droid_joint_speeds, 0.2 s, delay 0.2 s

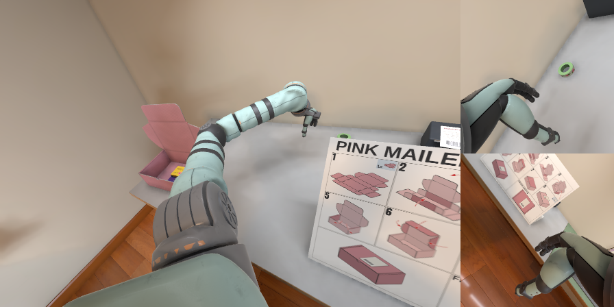R joints 0 87 25 122 127 -78 1, 418 -340 143, 0 0 -100, 64 76 0, 66, tips 13 0 104, 18 78 106, 3 79 105. L joints 27 81 -3 89 82 -79 59, 553 552 91, 1 0 -100, -90 -44 -1, 67, tips 13 1 104, 18 -79 105, 3 -79 105. Torso joints 153. Base. Head 71 34. Camera 151 84 495, 11 78 -61, 92 -32 -24

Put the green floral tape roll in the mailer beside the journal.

[-0.01, -0.01, 0.01, 0.01, 0.00, 0.00, 0.00, 0.18, 0.000, 0.000, 0.000, 0.000, 0.000, 0.000, 0.000, 0.000, 0.000, 1.01, -0.67, -0.52, -0.89, -0.61, -0.31, 0.47, 0.16, 0.000, 0.000, 0.000, 0.000, 0.000, 0.000, 0.000, 0.000, 0.000, 0.001, 0.000, 0.000, 0.00, 0.00, 0.00]
